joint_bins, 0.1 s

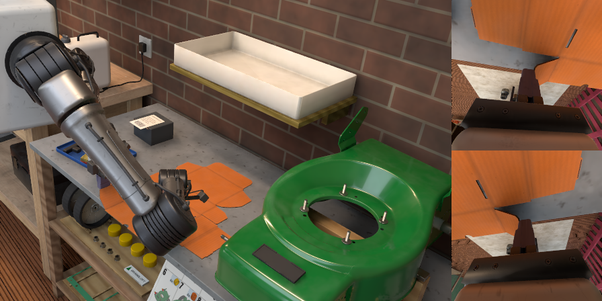R joints 26 49 -72 111 40 -75 50, 328 -236 54, 0 -1 -100, 22 -97 1, 0. L joints 48 30 -109 115 38 -75 111, 255 88 54, -1 1 -100, 22 -98 -1, 0. Torso joints 512. Base. Camera -203 -1199 960, 51 71 -49, 83 -55 8

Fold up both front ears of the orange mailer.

128 128 128 128 128 128 128 0 128 128 128 128 128 128 128 0 128 128 128 128
